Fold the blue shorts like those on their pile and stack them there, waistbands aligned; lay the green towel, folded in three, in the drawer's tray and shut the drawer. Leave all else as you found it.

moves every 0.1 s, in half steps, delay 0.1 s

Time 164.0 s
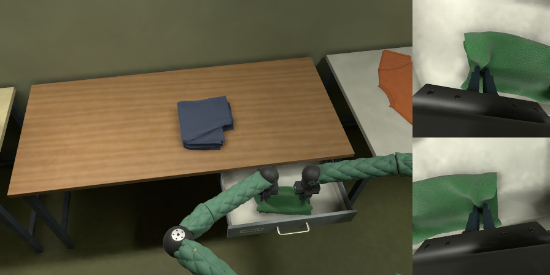C553 R611904465500600500600500501009e723795438 L563904464500600500600500502009e469833381

R502500480500510500500e492504503 L502500499500512500500
R503502482500510500500 L502500499500510500500
R502502485500508500500 L502500499501508502500
R503500489500506500500 L501498497501506502500
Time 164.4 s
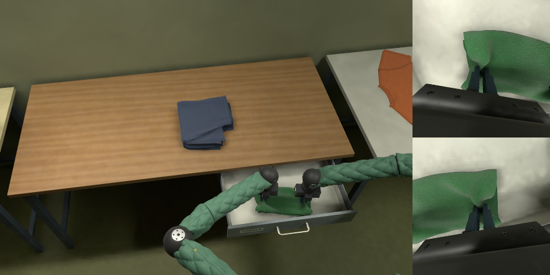C553 R611905461500600500600500493009e722794437 L563905465500600500600500493009e469834381

L502496499
hold
hold
hold
hold
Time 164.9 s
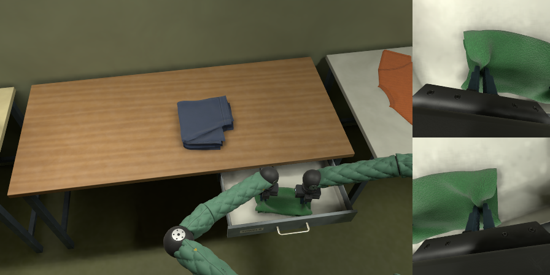C553 R611905460500600500600500491009e722794437 L563905465500600500600500491009e469834382

R502498499 L501498497
R502500499 L501500497
R502502499
L502500499
R502500499 L502500499
R503500498 L502500499
